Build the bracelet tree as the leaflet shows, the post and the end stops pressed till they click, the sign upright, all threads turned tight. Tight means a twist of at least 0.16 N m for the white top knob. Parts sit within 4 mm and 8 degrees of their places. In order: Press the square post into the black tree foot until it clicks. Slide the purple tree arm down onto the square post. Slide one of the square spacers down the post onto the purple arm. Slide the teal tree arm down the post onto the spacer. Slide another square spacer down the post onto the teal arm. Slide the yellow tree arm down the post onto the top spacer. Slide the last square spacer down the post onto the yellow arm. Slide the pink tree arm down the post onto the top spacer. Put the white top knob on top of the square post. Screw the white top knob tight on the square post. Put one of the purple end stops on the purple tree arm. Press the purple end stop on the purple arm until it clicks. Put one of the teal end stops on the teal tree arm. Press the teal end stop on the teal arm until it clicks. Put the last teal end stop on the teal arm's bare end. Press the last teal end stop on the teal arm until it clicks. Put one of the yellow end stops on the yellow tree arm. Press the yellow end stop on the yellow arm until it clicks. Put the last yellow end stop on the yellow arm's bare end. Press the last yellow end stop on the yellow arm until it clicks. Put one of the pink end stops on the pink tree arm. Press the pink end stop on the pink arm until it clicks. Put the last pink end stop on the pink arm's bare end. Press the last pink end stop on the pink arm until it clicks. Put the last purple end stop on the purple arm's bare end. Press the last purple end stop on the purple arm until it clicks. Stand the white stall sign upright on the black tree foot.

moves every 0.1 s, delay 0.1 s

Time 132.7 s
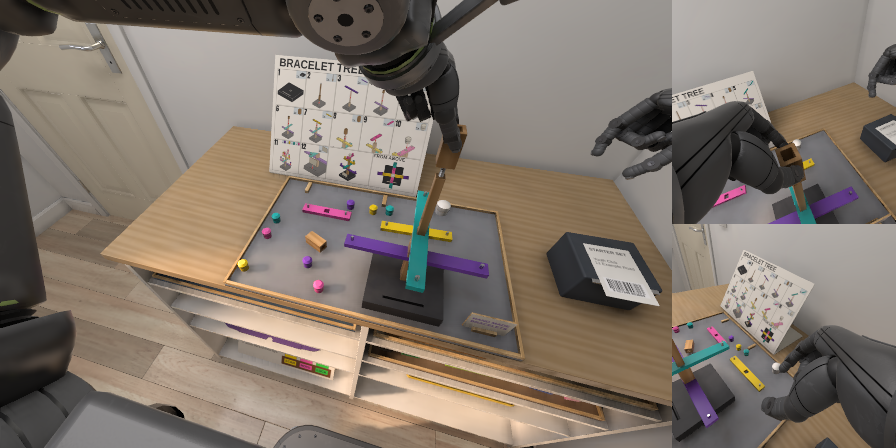C547 R586543321451587491482500598020t513516605i513562605m505536562r491534556l482533550e625525231 L532534319549587488474501403009t514476604i513446605m506462553r492464547l482465543e429500304

L499505498502496500500
L498506499
L498507499
L498507499
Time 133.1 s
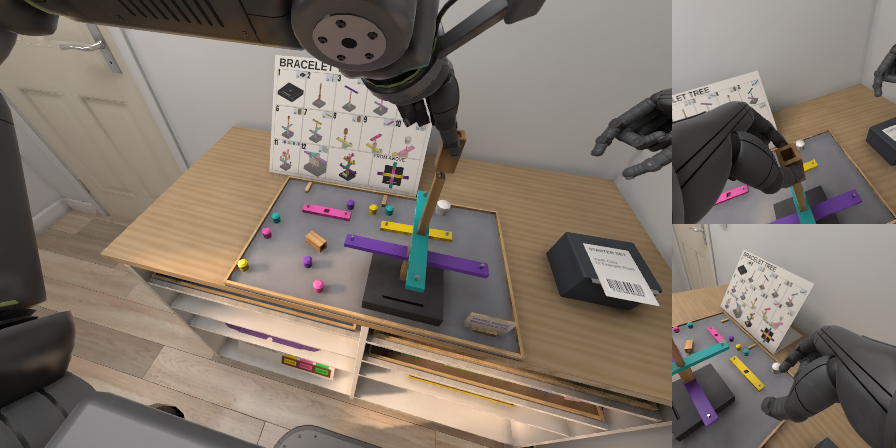C547 R586543321451587491482500598020t513516605i513562605m505536562r491534556l482533550e625525231 L532536319549587492478503402009t514476604i513446605m506462553r492464547l482465543e429499304

L499506499
L499506499
L499506499t500488497
L498506499
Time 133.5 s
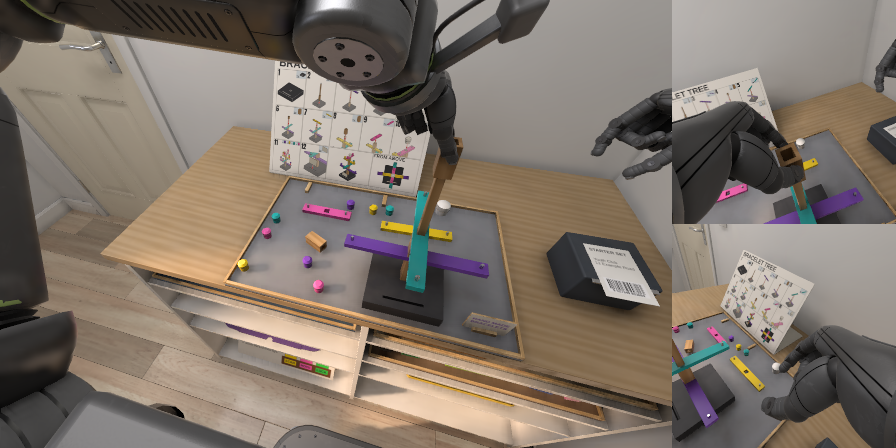C547 R586543321451587491482500598020t513516605i513562605m505536562r491534556l482533550e625525231 L533538319549587492478503402009t514476604i513446605m506462553r492464547l482465543e430499305

L498506499
L498505499
L499504499
hold
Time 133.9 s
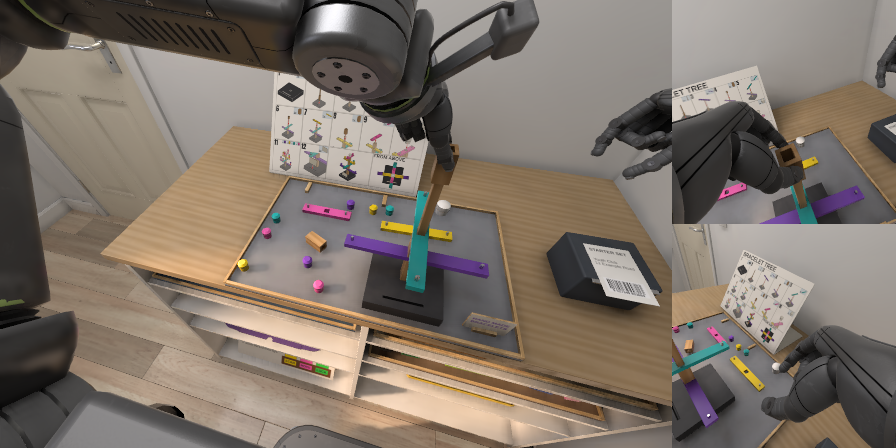C547 R586543321451587491482500598020t513516605i513562605m505536562r491534556l482533550e625525231 L532540319549587492478503402009t513476604i513446605m506462553r492464547l482465543e430500305

L499501499
hold
hold
hold
L499505499
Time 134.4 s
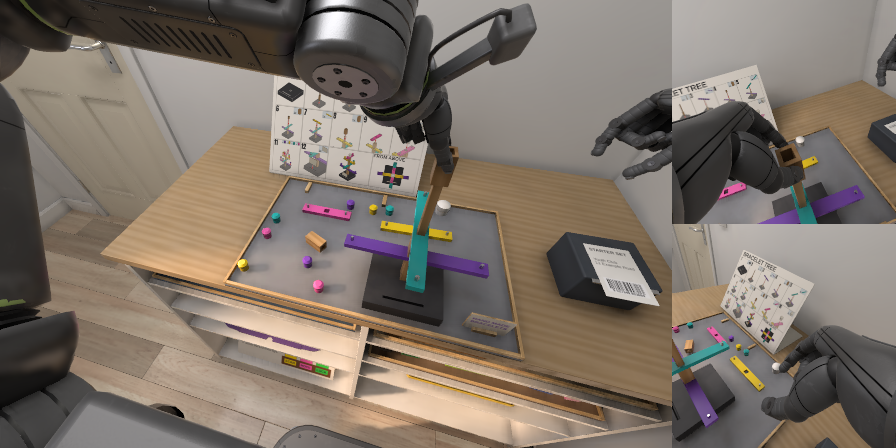C547 R586543321451587491482500598020t513516605i513562605m505536562r491534556l482533550e625525231 L532541319549587492478503402009t513476604i513446605m506462553r492464547l482465543e430500305

L499513499e502502502
L499526500e504505505
L499537500499499501500
L499544500
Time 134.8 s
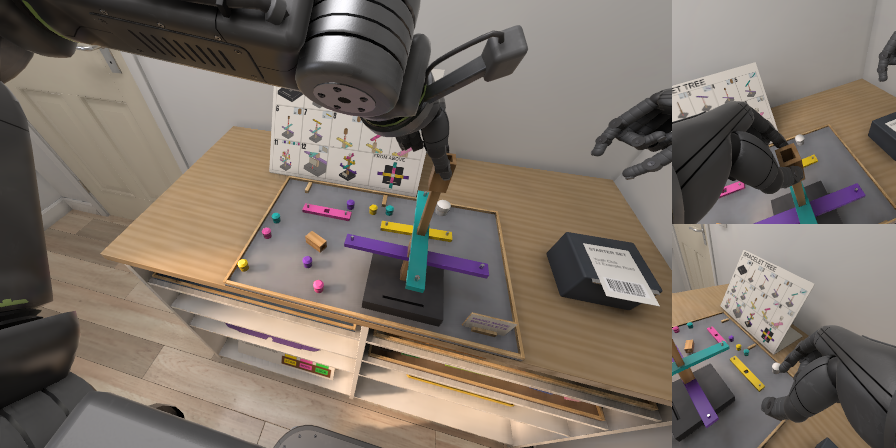C547 R586543321451587491482500598020t513516605i513562605m505536562r491534556l482533550e625525231 L533544319549587492478503402009t513476604i513446605m506462553r492464547l482465543e430501306

L499547499
L499543499499500501500
L499535499
L498523499
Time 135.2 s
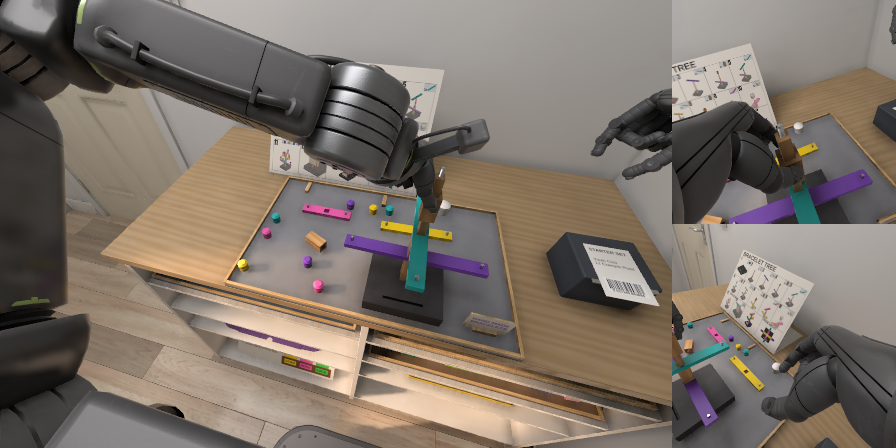C547 R586543321451587491482500598020t513516605i513562605m505536562r491534556l482533550e625525231 L533559319548587491479502402009t513476604i513446605m506462553r492464547l482465543e433506311

L498513499t500491498i501509498
Lt500497499i500503499e502501501
Lt500501500i500499500
Li500499500
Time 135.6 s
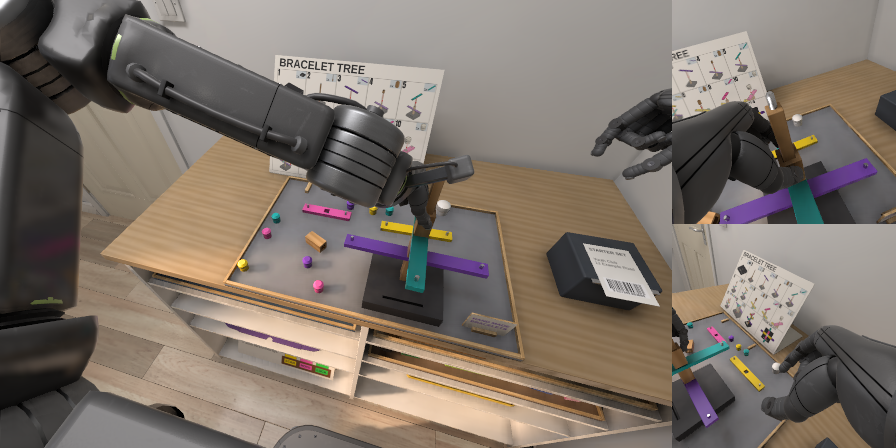C547 R586543321451587491482500598020t513516605i513562605m505536562r491534556l482533550e625525231 L533566319548587491479501402010t513476605i513446605m506462553r492464547l482465543e434509313

Lt500502500i500498500
Lt500502500i500498500
Lt500505500i500495500m500500501r500501501l500500501
Li500495500m500501505r500500503l501502502
Lm500500505r500502505l500501504
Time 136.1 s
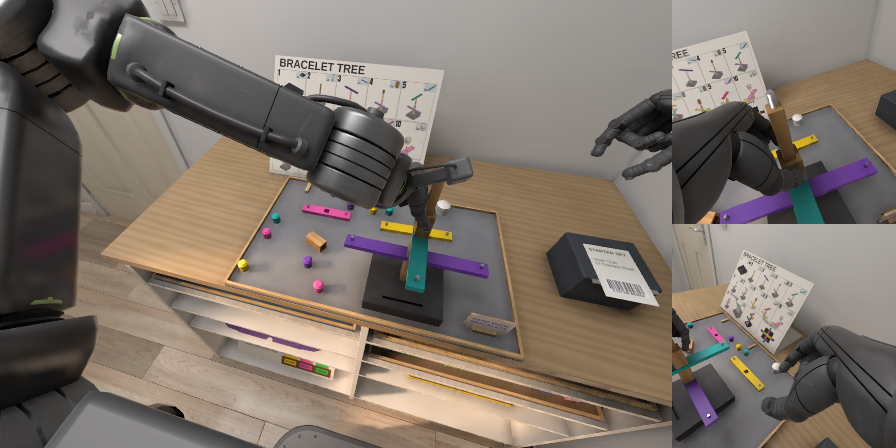C547 R586543321451587491482500598020t513516605i513562605m505536562r491534556l482533550e625525231 L533566319548587491479501402015t513480605i513442605m506462553r492464547l482465543e434509312

Lm500500505r500501503l500501503
Lm500500505r500502503
Lr500501503l500500501
Ll500500501
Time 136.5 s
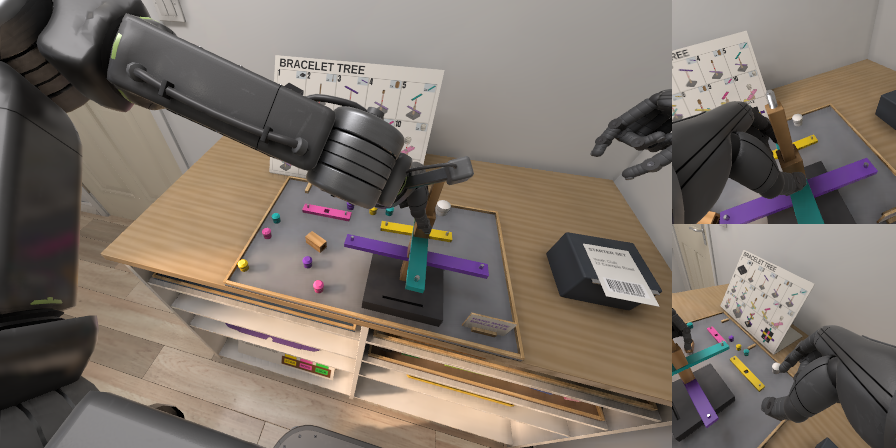C547 R586543321451587491482500598020t513516605i513562605m505536562r491534556l482533550e625525231 L533566319547587491479501402019t513483605i513439605m506463560r492466552l482467547e434509312

Ll500500501
Lr500500501l501500501
Lr500500501l501500501
Ll500500501
R496503501500501500500 L498497500l500500502
R491509505500502500500 L496493500
R482521512500505501500 L490484501500502500500
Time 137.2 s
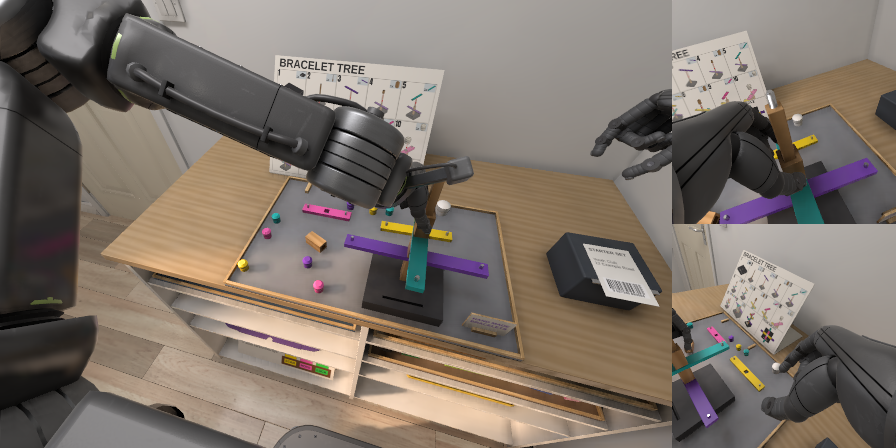C547 R586543321451587491482500598020t513516605i513562605m505536562r491534556l482533550e625525231 L532566319547588491479501402020t513483605i513438605m506463562r492467555l482467549e434509312

R472534521500508502500 L483474503499505500500
R463547528500511503500 L475470507499511500500
R457554533501512503500e493498529 L468471512498517501500
R454558534501513503500e488493536 L465477515498521501500
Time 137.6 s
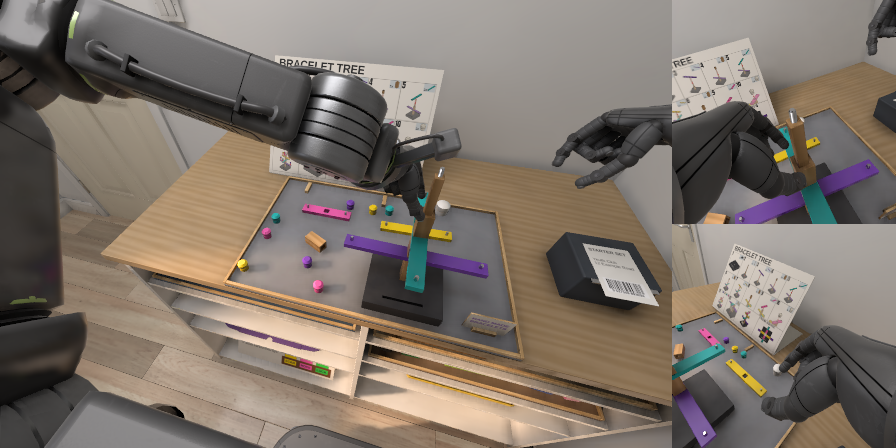C547 R578553327449586494490500599020t513517605i513562605m505536562r491534556l482533550e624526235 L528559320547588488474500403020t513483605i513438605m506463562r492467555l482467550e427508310

R454559535501514504500e485495542 L464482516498524500500
R455558533501513504500e483500545 L463485514498525500500
R458555531501513504500e481507548 L461484512498526500500
R461550529501511503500e478509548 L456482509499527500500
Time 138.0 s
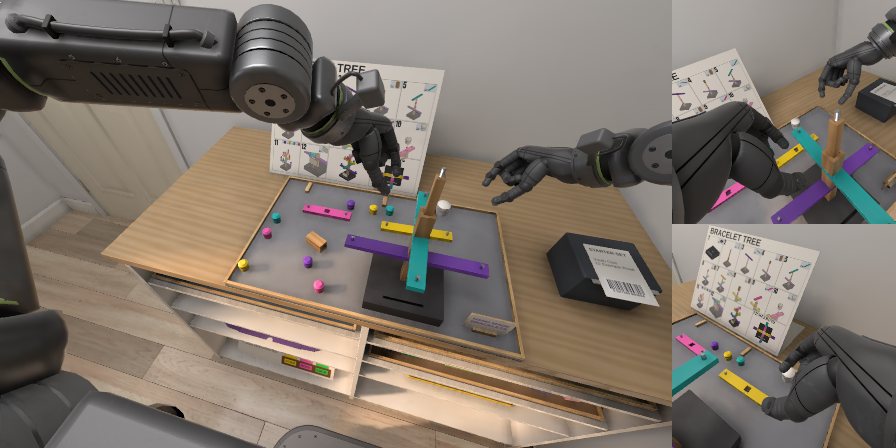C547 R564572339445584502505500600020t513517605i513562605m505536562r491534556l482533550e620524248 L517552325541587474451498413020t513483605i513438605m506463562r492467555l482467550e412514306

R464546526501511503500e478513545 L449480507499528499500
R467543523501509503500e479520541 L444481508500530498500
R471542521501508502500e483529535 L442483511501530497500
R479537516501506502500e488532526 L449488512501528497500
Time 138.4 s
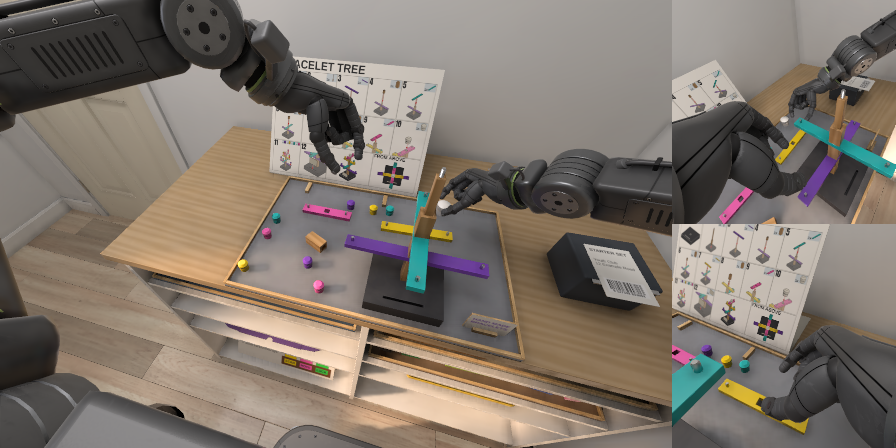C547 R552588349443582509517501599020t513517605i513562605m505536562r491534556l482533550e613528263 L501546328532587462427498432020t513483605i513438605m506463562r492467555l482467550e401524301

R489530509e494528515 L461492510501523498500
R497520502501503501500e498520507 L476496506500516500500
L488498502500509501500
hold
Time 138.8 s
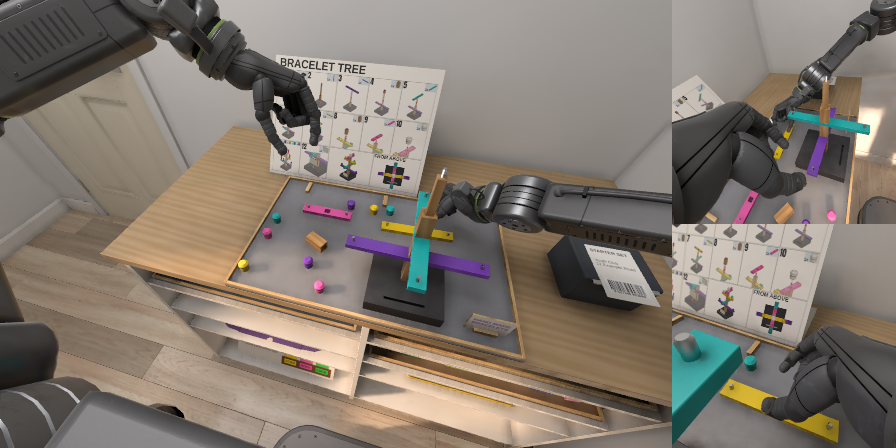C547 R547599353443581512521501598020t513516605i513562605m505536562r491534556l482533550e611537269 L486543332524586456411501454020t513483605i513438605m506463562r492467555l482467550e397529299

hold
hold
hold
hold
L501499499
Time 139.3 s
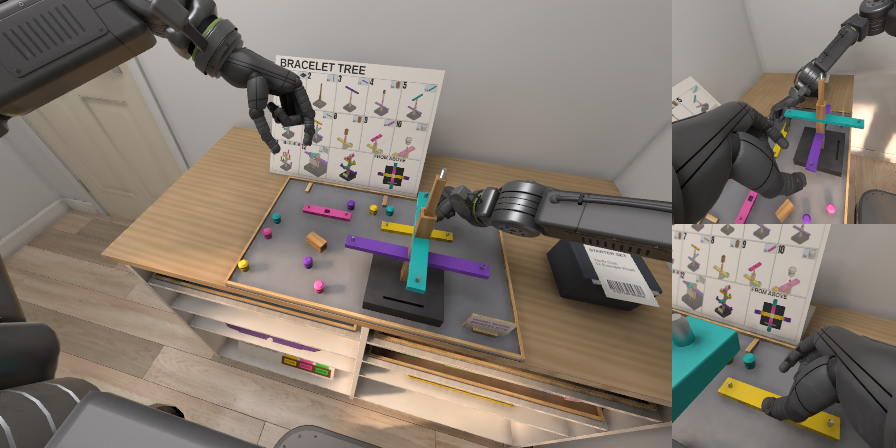C547 R547600353443581513522500597020t513516605i513562605m505536562r491534556l482533550e611538269 L485543332522586455410500457020t513483605i513438605m506463562r492467555l482467550e397529300

L502499499
hold
hold
L501500498
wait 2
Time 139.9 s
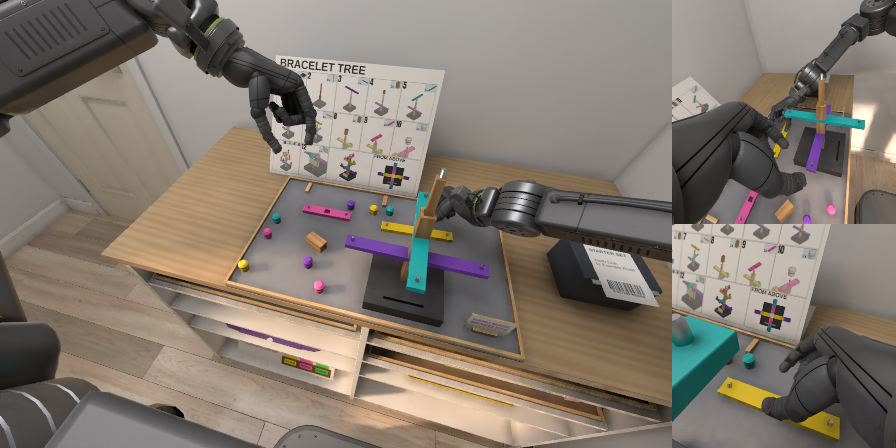C547 R547600353443581513522500597020t513516605i513562605m505536562r491534556l482533550e611538269 L485543332522586455410500457020t513483605i513438605m506463562r492467555l482467550e398529300

hold
R500503499 L500499499
R500508499
R500517499
R500524499
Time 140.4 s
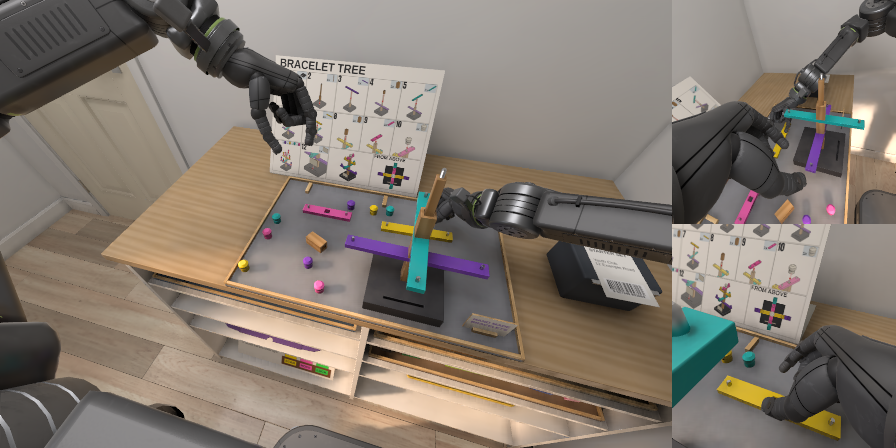C547 R547602353443581513522500597020t513516605i513562605m505536562r491534556l482533550e611539269 L485543332522586455410500457020t513483605i513438605m506463562r492467555l482467550e398529300

R499527499
R499526499
R500520499
R500513499
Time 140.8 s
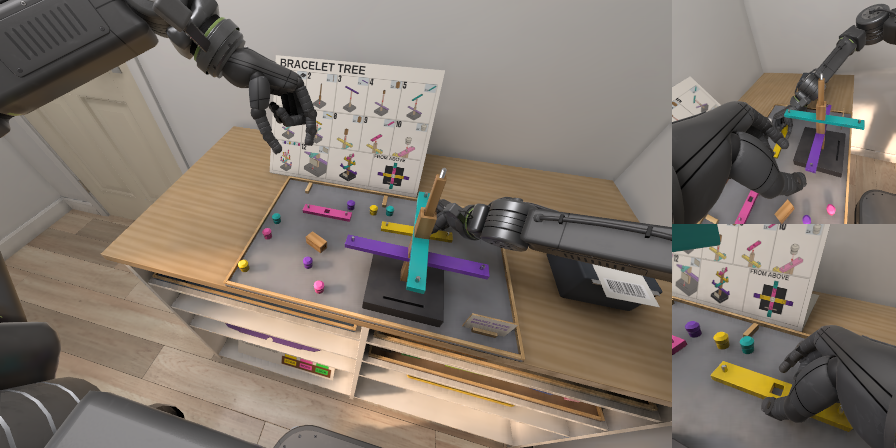C547 R547611353443581513522500597020t513516605i513562605m505536562r491534556l482533550e610547270 L485543332522586455410500457020t513483605i513438605m506463562r492467555l482467550e398529300

hold
hold
hold
Rt500505500i500495500
hold
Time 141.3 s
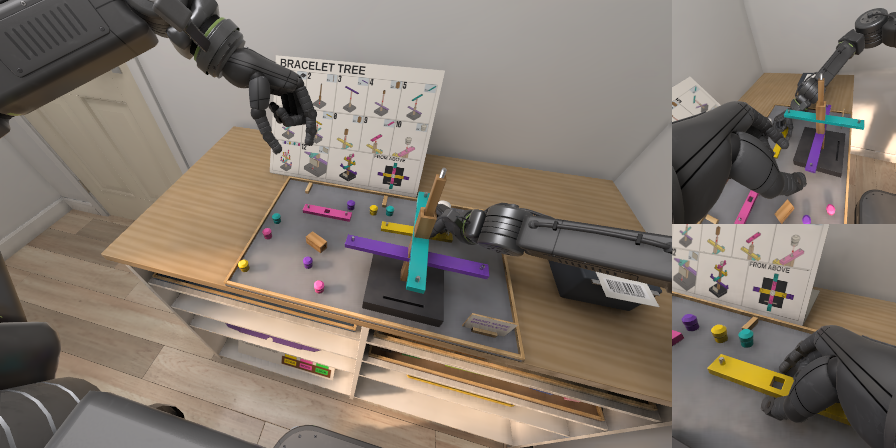C547 R547613353443581513522500597020t513517605i513562605m505536562r491534556l482533550e610548270 L485543332522586455410500457020t513483605i513438605m506463562r492467555l482467550e398529300

Rt499506500i499495500
Rt499506500i500495500
Rt499505500i500495500
Rt499503500i500494500
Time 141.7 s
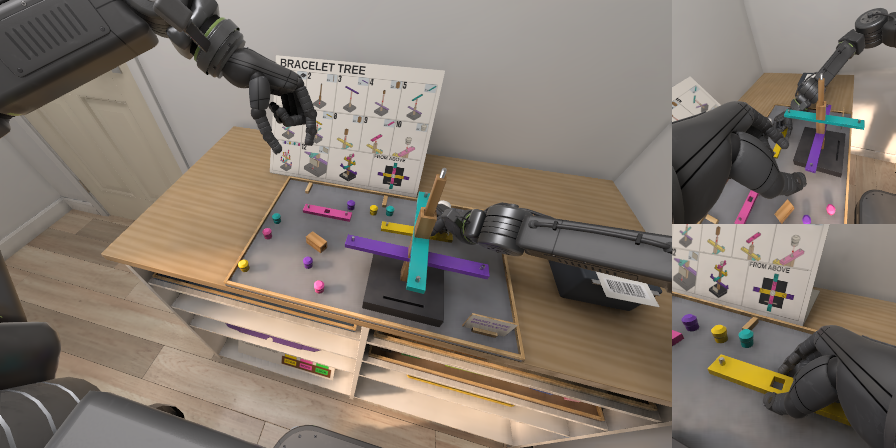C547 R547613353443581513522500597012t513522605i513557606m505536562r491534556l482533550e610548270 L485543332522586455410500457020t513483605i513438605m506463562r492467555l482467550e398529300

Rt499505499i500495499
R500501499t500509497i501491497m500500498r500500498l501500498
Rt501513496i502487496m500500497
Ri502488496r500500497
Rt500514496i502487496m500500497l501500498
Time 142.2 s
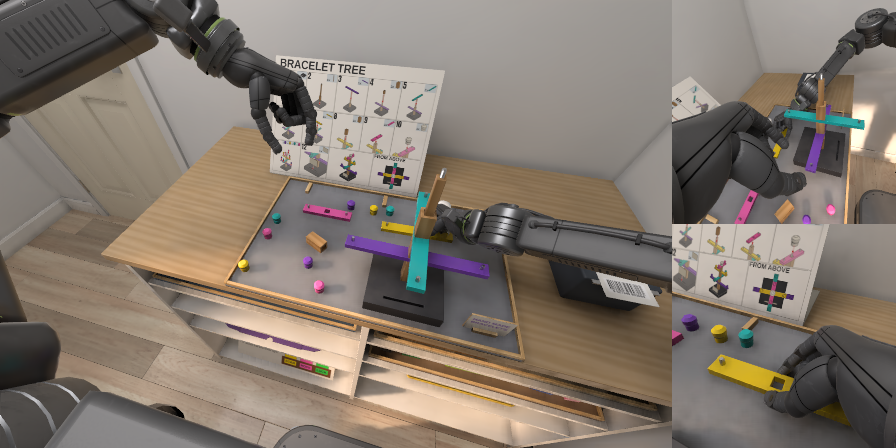C547 R547613353443581513522500597010t513523605i513555605m505537560r491533554l482533548e610549270 L485543332522586455410500457020t513483605i513438605m506463562r492467555l482467550e398529301

Rt500513496m500500497r500500498
Rr500500498l500500498
Rm500500497r500500498l500500498
hold
Rm500500498r500500498l500500498
R500499499m500500498r500500498
R500495499
R500488498
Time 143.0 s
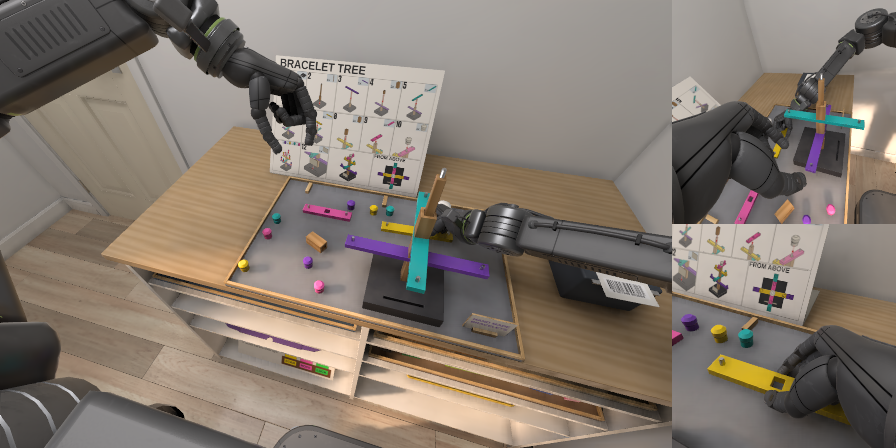C547 R547613353443581513522500597010t513524604i513555605m506537554r492533549l482533544e610548270 L485543332522586455410500457020t513483605i513438605m506463562r492467555l482467550e398529300

R502474498500502500500t500509498i501491498m500501499r500501499l500501499e502480497
R504462497500503501500t501506499i501494499m500501500l500501500e503473495
R509451495500506502500m500500501r500502500e506467489
R512446494499507503500m500500502l500500501
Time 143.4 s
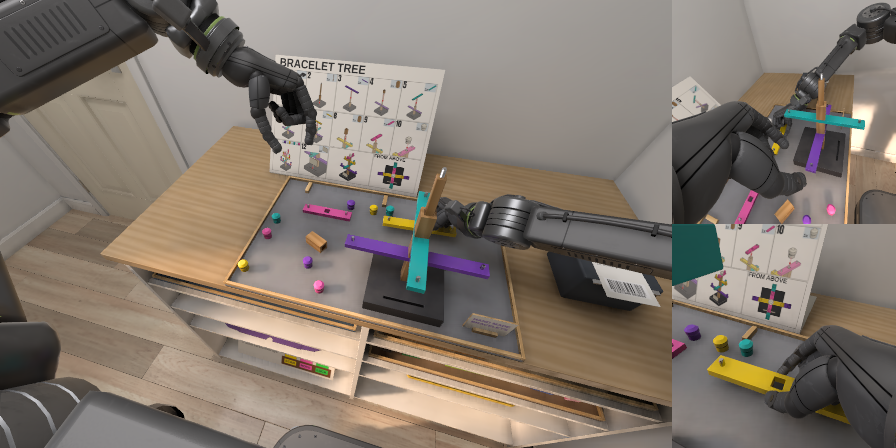C547 R547606353443581514524500597011t513523605i512556606m506537553r492534548l482534543e611543269 L485543332522586455410500457020t513483605i513438605m506463562r492467555l482467550e398529300

R515443492499509504500t501507498i501492498r500501501
R516443492499509504500t501509498i501491498
R514442491499509503500i501490497
R512441491499508503500t500511498i501489497m500500499r500501499l500501499e505470480
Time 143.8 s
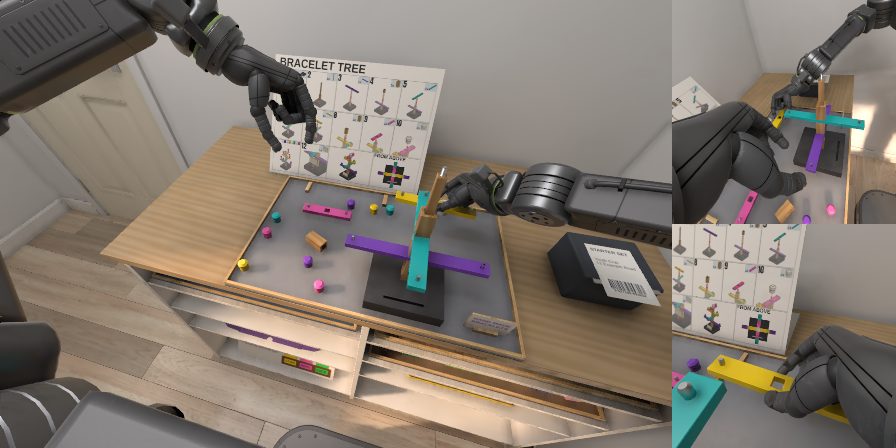C547 R552587351441579519533502594011t513523605i513556606m506537555r492535549l482534544e614533263 L485543332522586455410500457020t513483605i513438605m506463562r492467555l482467550e398529300

R507440490499506502500t501512497i502488496m500500498
R502440489499504502500t501514496i502487496r500501498
R493442484
R486445479500500500500t501513496
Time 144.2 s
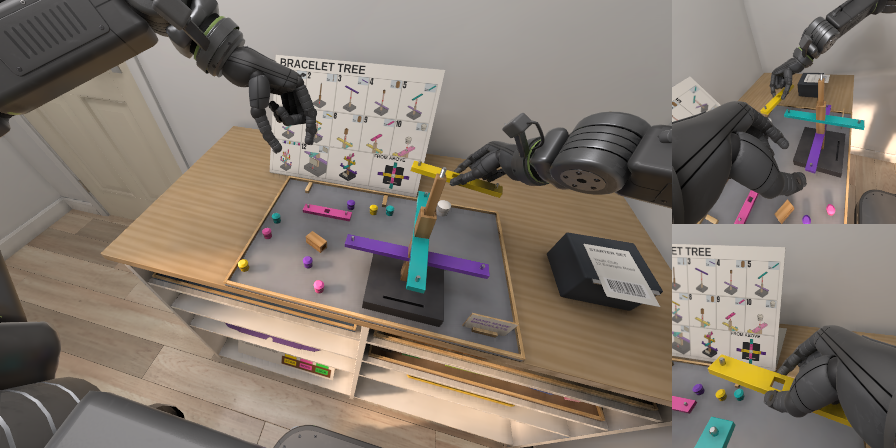C547 R555566348441577523541504591010t513524605i513555605m506537553r492536548l481535543e616522255 L485543332522586455410500457020t513483605i513438605m506463562r492467555l482467550e398529301

R479451472500497498500l500500499e497477487
R474457466501495497500e497478486
R472462461501493497500e497480486
R471466459501493497500e497482486
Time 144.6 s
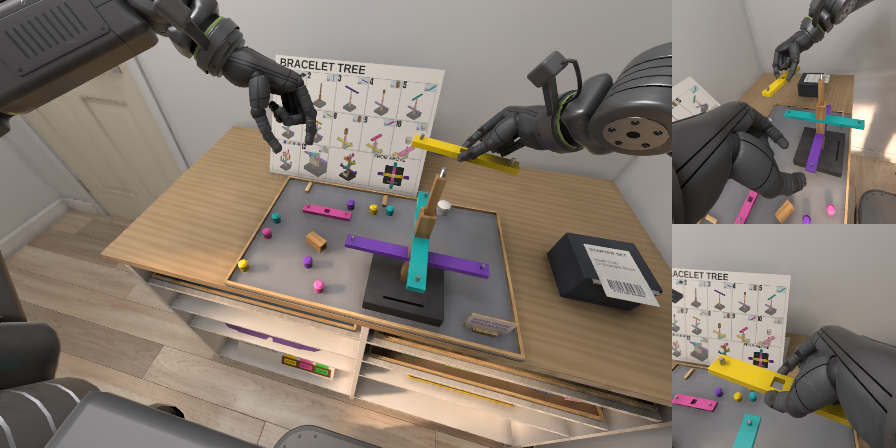C547 R549552341441578522539503592010t513523605i513555605m506537553r492536547l481535543e615516251 L485543332522586455410500457020t513483605i513438605m506463562r492467555l482467550e398529300

R470469458501492497500e497483487
R471473458501492497500e496485488
R474480462500492497500e497488491
R478489468500494498500e497491493
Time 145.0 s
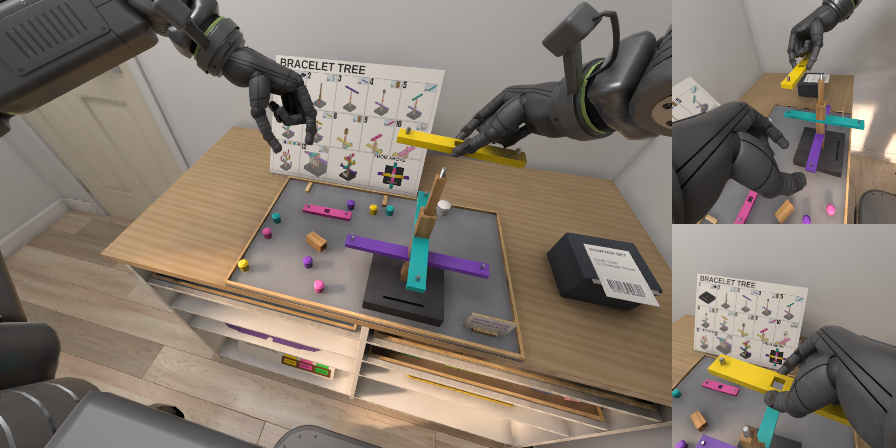C547 R539541327443580519532500595010t513523605i513555605m506537553r492536547l481535543e615510247 L485543332522586455410500457020t513483605i513438605m506463562r492467555l482467550e398529301

R485500478500495498500
R492508488
R497508495t501509498i502491498
Rt500506499i501494499l501500501
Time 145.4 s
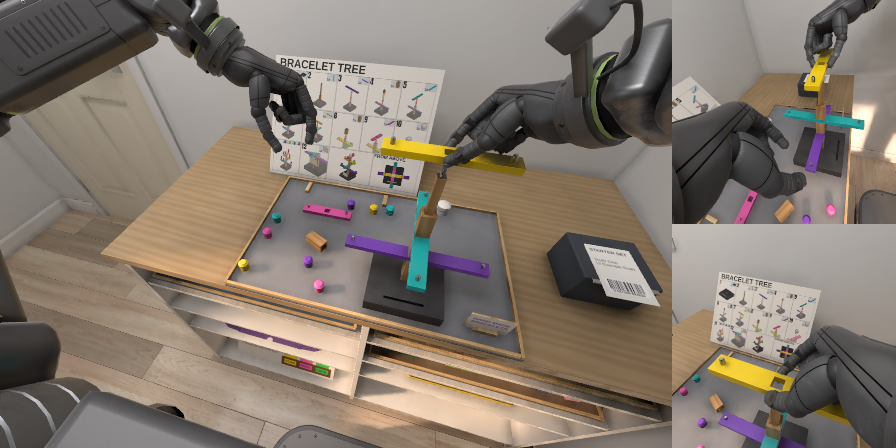C547 R534539319444581516526499596010t513523605i513555605m506537553r492536547l481535543e614508245 L485543332522586455410500457020t513483605i513438605m506463562r492467555l482467550e398529301

Rm500500502r500499501l501500502
R500500498r500499502
Rm500500502l500499502
hold
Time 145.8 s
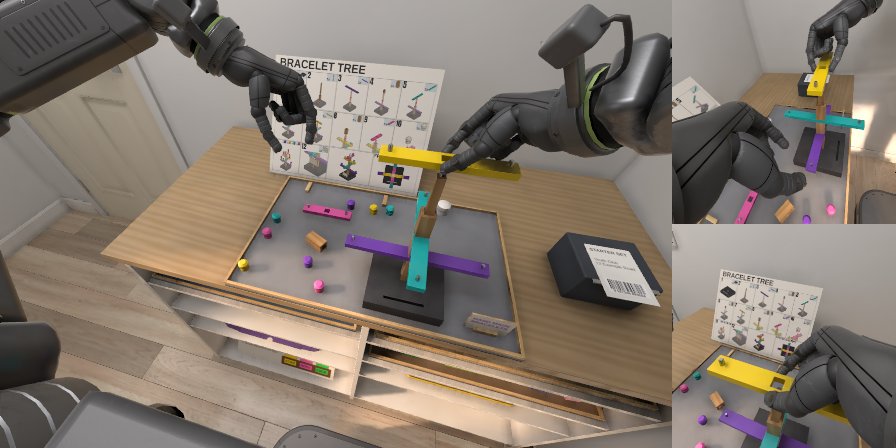C547 R533541319444581516526499597011t513523605i513556606m506537555r492535549l482535544e614509245 L485543332522586455410500457020t513483605i513438605m506463562r492467555l482467550e398529301

R501500499
R501501500499498501500
R501503500
R501505501498497501500
R501506500
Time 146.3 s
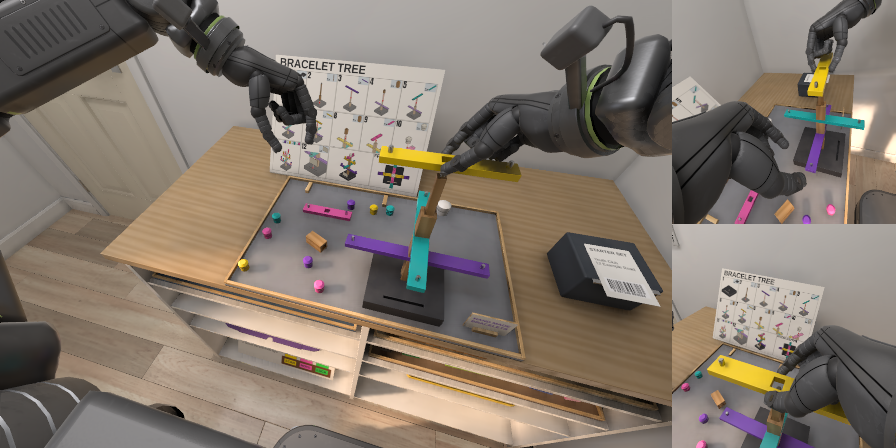C547 R534541319443581514524501597011t513523605i513556606m506537555r492535549l482534545e615510245 L485543332522586455410500457020t513483605i513438605m506463562r492467555l482467550e398529301

R501507500
R500507499
R500507498
R500507498
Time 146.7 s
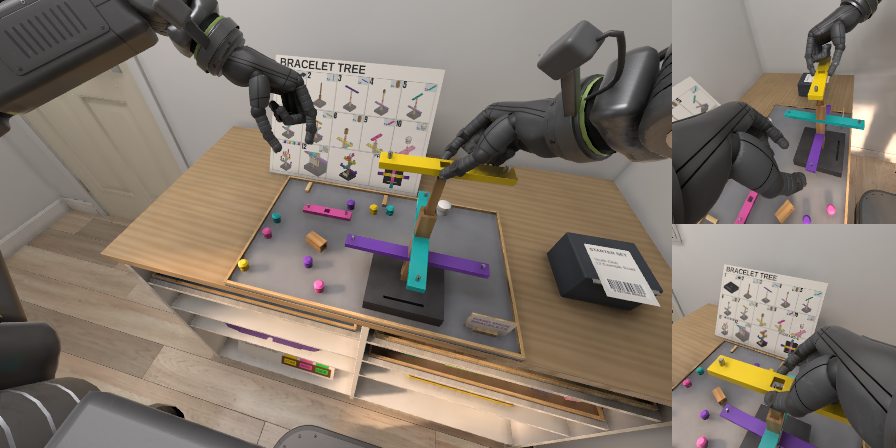C547 R534543319442581512523502597011t513523605i513556606m506537555r492535549l482534545e615511246 L485543332522586455410500457020t513483605i513438605m506463562r492467555l482467550e398529301

R500507499
R500506499
R500505499
Rt502507498m500500501r500500501
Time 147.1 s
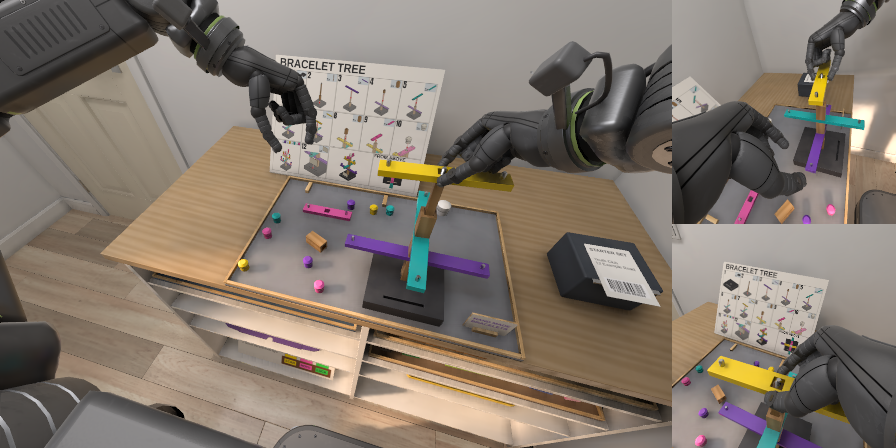C547 R534546319442581512523502597011t513523605i513556606m506537555r492535549l482534545e615512246 L485543332522586455410500457020t513483605i513438605m506463562r492467555l482467550e398529301

hold
R500500499
R500500499
hold
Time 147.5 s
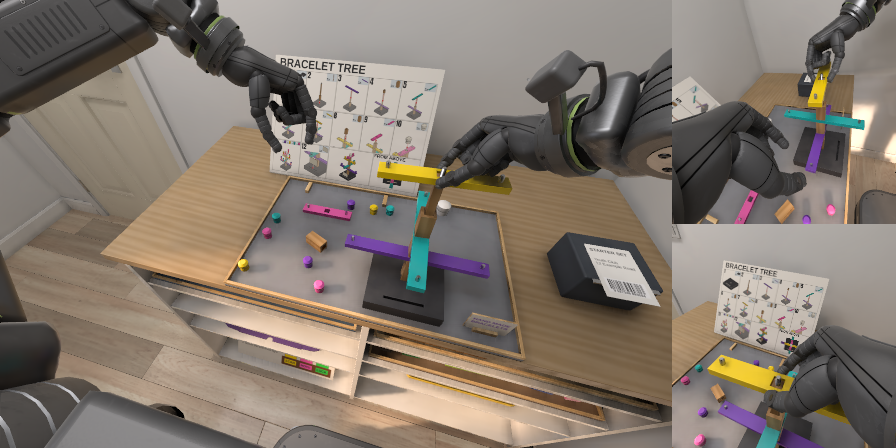C547 R534547319442581512523502597010t514523605i513556606m506537556r492535550l482534545e615512246 L485543332522586455410500457020t513483605i513438605m506463562r492467555l482467550e398529301

hold
R500507498500499500500t500506499
R500516498501499500500
R500528498
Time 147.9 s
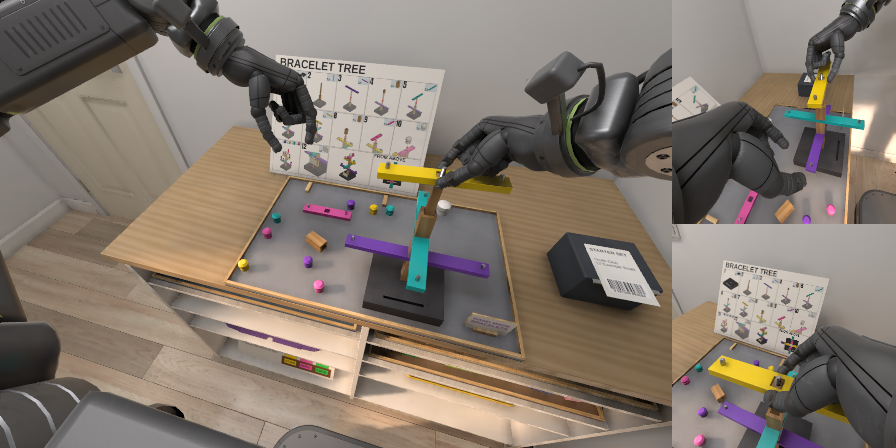C547 R534547319442581512523502597010t514523605i513556606m506537556r492535550l482534545e616512246 L485543332522586455410500457020t513483605i513438605m506463562r492467555l482467550e398529301

R500535498502501500500e504512507
R500532498502504500500e502509507
R500523498502506500500
R500513498501507500500
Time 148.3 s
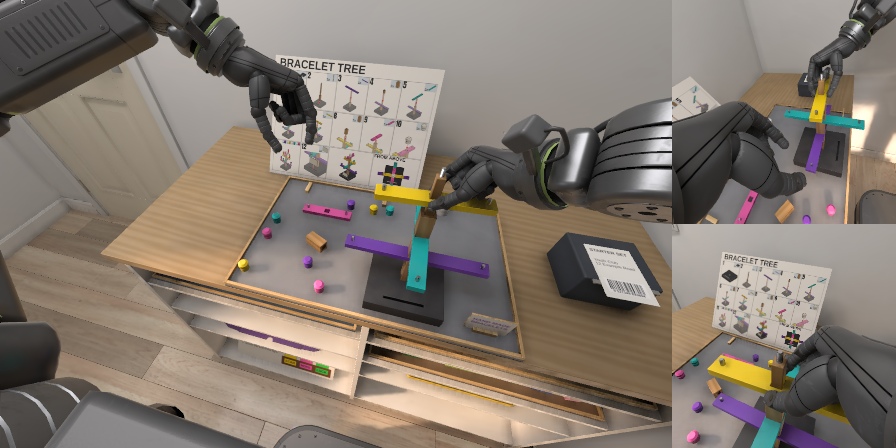C547 R534557319443581514523500597011t514523605i513556606m506537556r492535550l482534545e617516248 L485543332522586455410500457020t513483605i513438605m506463562r492467555l482467550e398529301

R500506498500506500500t500505499i500494499
Rt500502500i500498500
R500501498500502500500t500499500i500501500
Rt500498500
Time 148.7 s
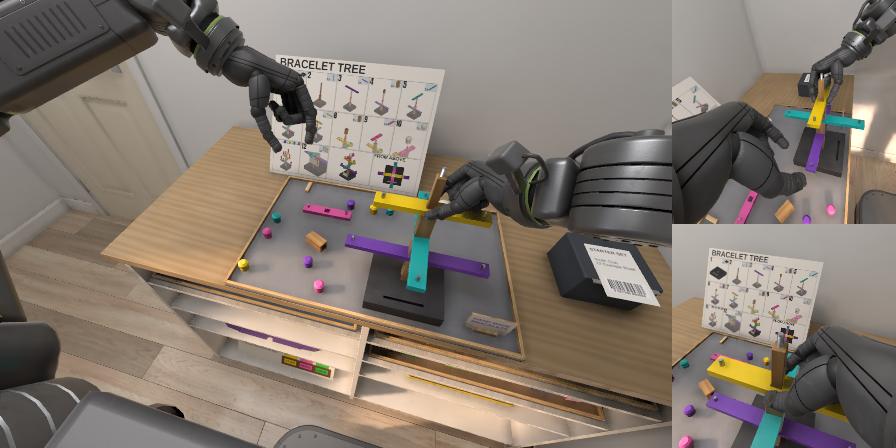C547 R534561319444581518530499595011t513523605i512556606m506537556r492535550l482534545e616516250 L485543332522586455410500457020t513483605i513438605m506463562r492467555l482467550e398529301

Rt500498500i500502500
Rt500497500i500502500
Rt500495500i500505500m500500501r500500501l500500501
R500499499t500495500m500500502r500500502l500499502
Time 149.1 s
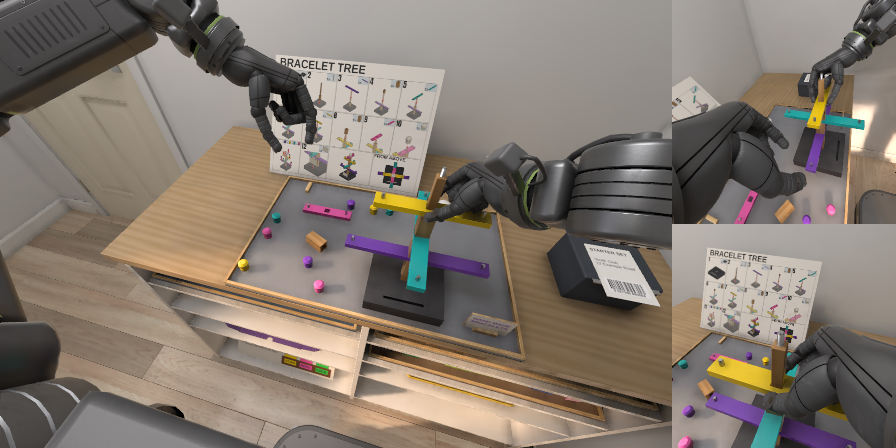C547 R534561319444580519531499595015t513521605i512559606m506537556r492535550l482534545e616516250 L485543332522586455410500457020t513483605i513438605m506463562r492467555l482467550e398529301

Ri500503499m500499504r500500503l501499502
Rm500499504r500500502l501499502
Rm500500504l501499502
Rr499500502
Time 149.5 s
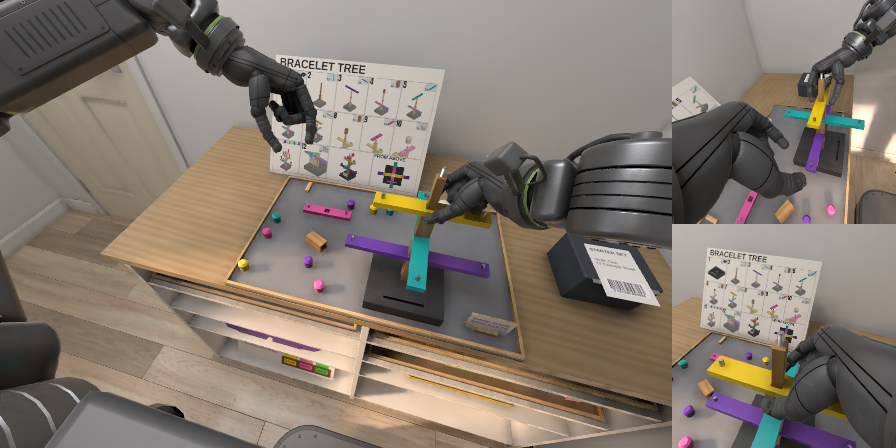C547 R534561319444581519531499595021t513516605i512563605m506536560r492535553l482533548e616516250 L485543332522586455410500457020t513483605i513438605m506463562r492467555l482467550e398529301

Rl500500501
hold
Rr500499501l500501501
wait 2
R503495498 L499507502499498499500
R507490496 L497517506497496498500
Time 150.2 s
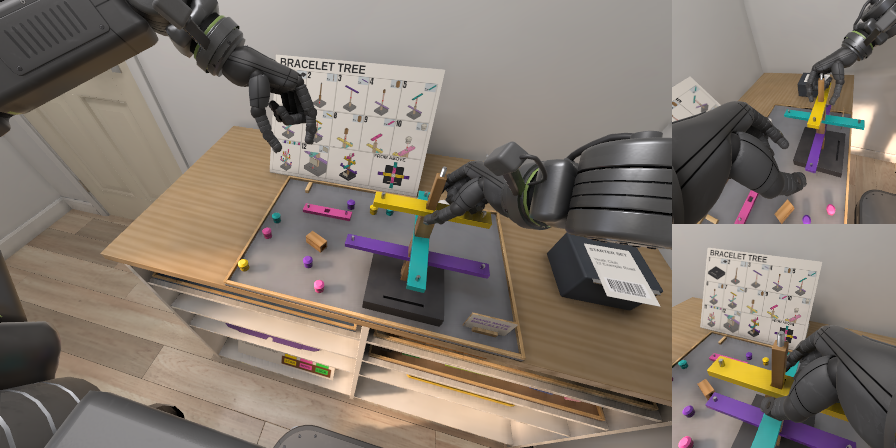C547 R534561319444581519531499595021t513516605i512563605m506537562r491534555l482533550e616516250 L485543332522586455410500457020t513483605i513438605m506463562r492467555l482467550e398529301

R516480495500498500500 L494535514494493495500
R526472496499496499500 L492550520492490493500
R539471503499493498500 L490563525490487492500e490528496
R549474510499491497500 L489570527488486491500e492527496
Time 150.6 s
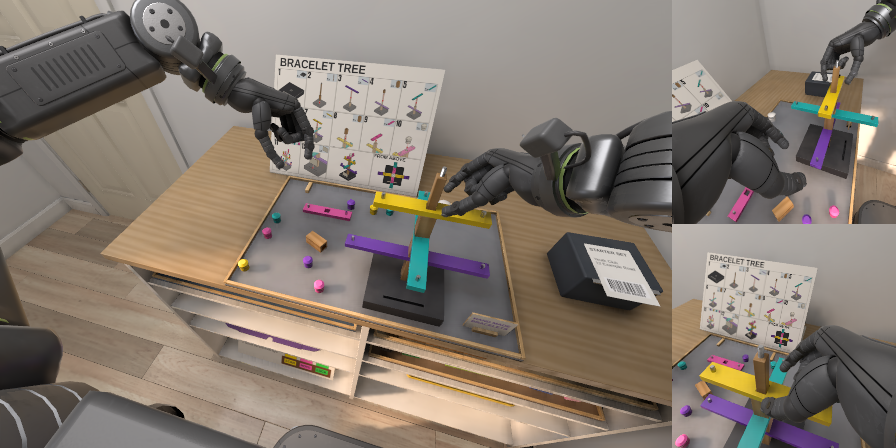C547 R541553318444581516527500596021t513516605i512563605m506537562r491534555l482533550e620517242 L484557338532580450414502448020t513483605i513438605m506463562r492467555l482467550e395536300

R556480515498488497500 L488573529488485491500
R560484516498486496500e511518483 L488574529488484491500
R564487512499483496500e509516486 L488573529488484491500
R566488506500481496500 L488571526489485491500
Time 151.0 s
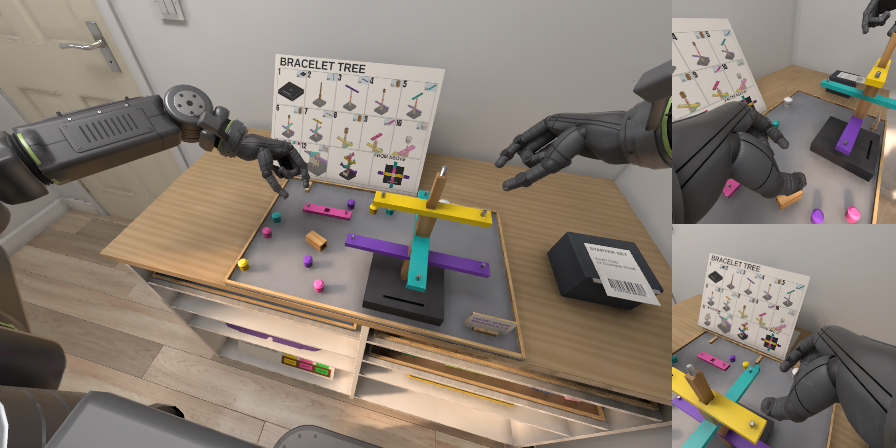C547 R561547323445584506513501599021t513516605i512563605m506537562r491534555l482533550e624523235 L480581348549568446425502434020t513483605i513438605m506463562r492467555l482467550e394545300

R565488498501479496500 L492563521491488493500e508537506
R560488493502479496500 L497554514493491495500e509537505
R548490492502482496500 L503538504496494497500e507530503
R534492493501486497500 L507523496498496498500e503518500
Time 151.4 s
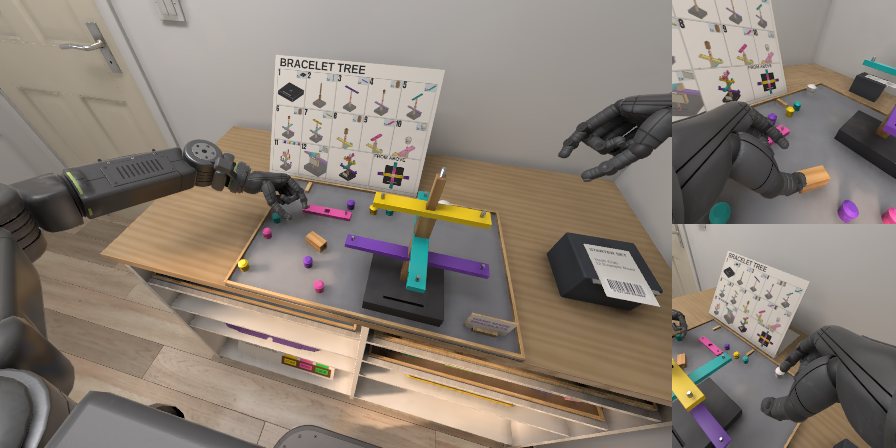C547 R581544322448586495490500600021t513516605i512563605m506537562r491534555l482533550e626528231 L479600354560559446433500426020t513483605i513438605m506463562r492467555l482467550e396557301

R519495495501491498500 L506510493e500509498
R508497497
R502499498500498499500
hold
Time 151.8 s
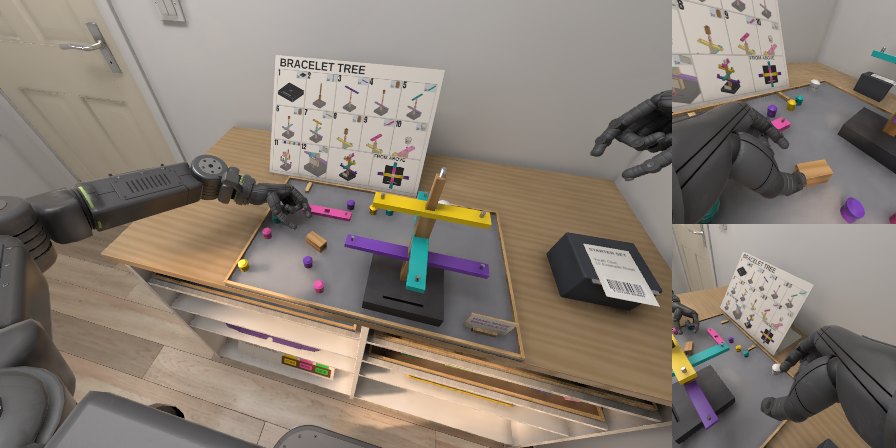C547 R586543321450586491482500598021t513516605i512563605m506537562r491534555l482533550e626528231 L480603352561559447434500425020t513483605i513438605m506463562r492467555l482467550e396559300

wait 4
L500499500
hold
hold
hold
